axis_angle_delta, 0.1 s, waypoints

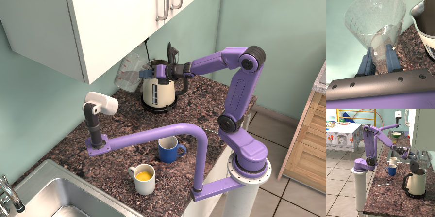R 432 277 1176, 65 64 -41, 33 -73 -60, 26. Camera -636 565 2039, 68 -23 -69, -33 -94 -1

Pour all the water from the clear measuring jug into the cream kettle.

position: 0.4 -1.7 0.5; rotation: 0.97 0.25 0.01 13.4; gripper: 0.0
